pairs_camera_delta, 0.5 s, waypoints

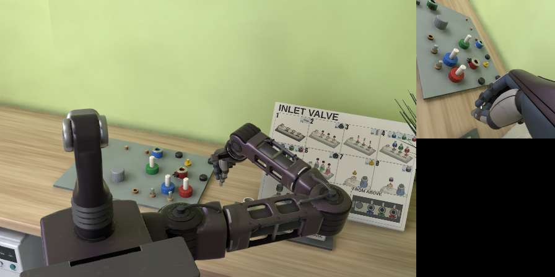R 37 106 1298, -5 86 51, -35 -50 79, 2, tips 13 31 104, 20 45 106, 5 46 105, -8 35 50, -18 34 45. Base. Camera 877, 5 -86 -51

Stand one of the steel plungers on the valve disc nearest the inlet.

position x=+112 y=+23 z=-22 rotation rx=-0.4 ry=+3.1 rz=+1.9 grip=-2 thumb thumb_x=+0 thumb_y=+6 thumb_z=-2 index index_x=-1 index_y=-2 index_z=-1 middle middle_x=+0 middle_y=-3 middle_z=-2 ring ring_x=+0 ring_y=+0 ring_z=+0 little little_x=+0 little_y=+0 little_z=+0 | base forward=+0 left=+0 turn_left=+0.0
